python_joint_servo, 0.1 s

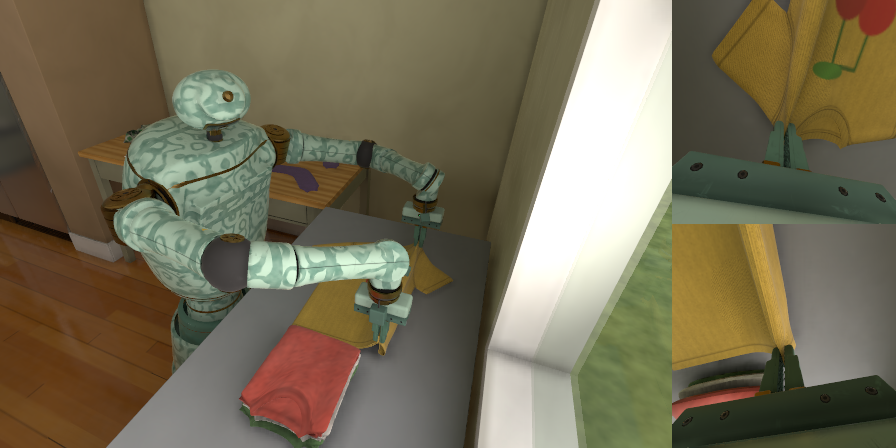R joints 111 14 -108 68 -105 92 -71, 617 -90 60, 0 -1 -100, 100 9 0, 4. L joints 87 47 -70 86 118 -118 -9, 584 300 59, 0 0 -100, -100 -7 0, 4. Torso joints 205. Base. Camera 800 -646 710, -40 75 -53, 88 47 0
right.servo_j([1.937, 0.248, -1.891, 1.187, -1.839, 1.608, -1.240])
right.gripper.move(0.004)
left.servo_j([1.524, 0.817, -1.221, 1.509, 2.056, -2.065, -0.155])
left.gripper.move(0.004)
torso.move(0.205)
base.move(0.000, 0.000, 0.000)

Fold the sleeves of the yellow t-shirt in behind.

right.servo_j([1.983, 0.245, -1.883, 1.206, -1.831, 1.643, -1.237])
right.gripper.move(0.003)
left.servo_j([1.573, 0.841, -1.225, 1.532, 2.113, -2.109, -0.125])
left.gripper.move(0.000)
